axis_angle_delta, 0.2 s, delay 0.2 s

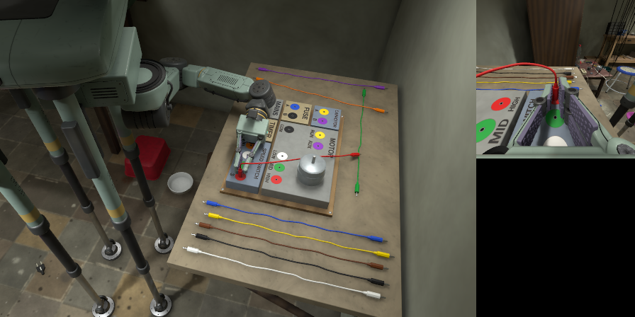R 467 -111 73, -34 -91 -23, -94 34 1, 10. Base. Camera 405 -749 845, 5 65 -76, 100 -8 0

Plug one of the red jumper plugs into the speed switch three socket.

position: 0.1 0.0 0.0; rotation: -0.90 0.21 -0.38 0.4; gripper: 2.1
base: 0.0 0.0 0.0
